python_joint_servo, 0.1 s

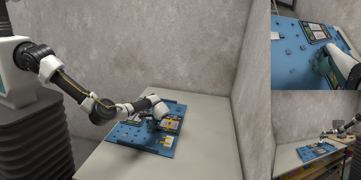R joints 12 48 67 81 -71 -71, 410 -501 3, 0 0 -100, 69 72 0, 1, tips 18 35 105, 19 59 107, 6 44 73, -10 40 64, -22 39 58. Torso joints 458. Base. Camera -434 -900 682, 79 47 -40, 51 -86 0
arm.servo_j([0.204, 0.833, 1.167, 1.416, -1.235, -1.234])
arm.gripper.move(0.001)
arm.move_thumb(0.018, 0.035, 0.105)
arm.move_index(0.019, 0.059, 0.107)
arm.move_middle(0.006, 0.044, 0.073)
arm.move_ring(-0.010, 0.040, 0.064)
arm.move_little(-0.022, 0.039, 0.058)
torso.move(0.458)
base.move(0.000, 0.000, 0.000)

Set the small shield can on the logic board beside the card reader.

arm.servo_j([0.192, 0.843, 1.186, 1.422, -1.234, -1.220])
arm.gripper.move(0.000)
arm.move_thumb(0.018, 0.038, 0.105)
arm.move_index(0.019, 0.055, 0.106)
arm.move_middle(0.006, 0.044, 0.070)
arm.move_ring(-0.010, 0.041, 0.062)
arm.move_little(-0.020, 0.039, 0.056)
